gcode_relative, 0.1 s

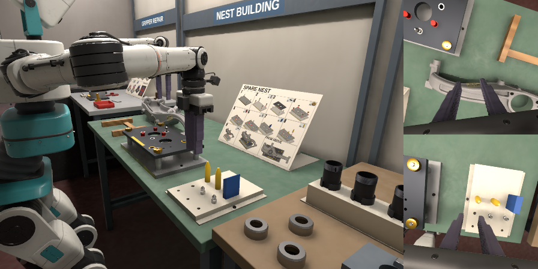R 440 -378 117, 0 0 -100, 6 -100 0, 34. L 581 202 179, 0 0 -100, -48 88 0, 44. Base. Camera 98 -1013 384, 48 83 -30, 87 -50 0

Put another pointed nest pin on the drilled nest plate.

T1 G91 G1 X-3.7 Y-18.9 Z-7.6
